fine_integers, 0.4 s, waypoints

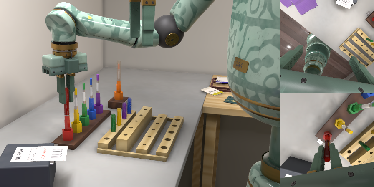R 492 -312 935, 1 0 -100, -88 -47 0, 13. L 345 -42 1139, 0 0 -100, 0 -100 0, 110. Base. Camera 506 709 1238, -20 -94 -28, -98 21 2
49169,-31190,93530,26965,-16091,109,1315,34514,-4196,113920,-31410,-10,2,11000,0,0,0

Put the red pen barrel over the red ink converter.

49015,-31245,93079,17611,-25995,60,869,34592,-4218,113886,-31410,-10,10,11000,-7,2,0
